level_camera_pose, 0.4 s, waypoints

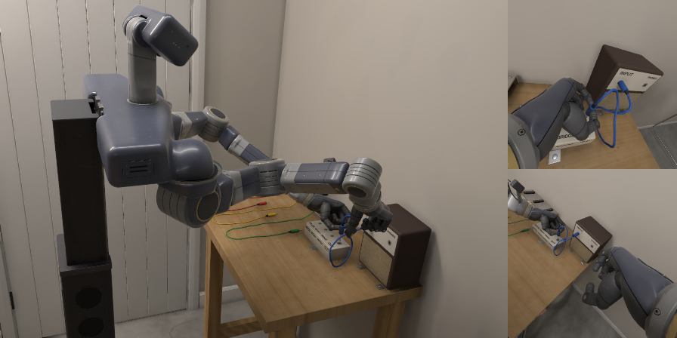R 293 613 1031, -14 98 16, 74 0 67, 15, tips 18 26 106, 17 68 108, 6 44 74, -10 40 66, -21 39 60. L 324 771 1302, 37 57 -73, -89 0 -45, 3, tips 17 -34 106, 19 -59 108, 7 -46 62, -11 -43 55, -22 -42 50. Base. Camera 867, 3 41 91, 100 -7 0
R573653508486598516574500567015t500500500i500500500m500500500r500500500l500500500 L581693575537557427411500455003t500500500i500500500m500500500r500500500l500500500 B500500500

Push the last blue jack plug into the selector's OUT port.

Ri500501500r500500499 L581693576538555425411500455000t501490495i502512493r501500500
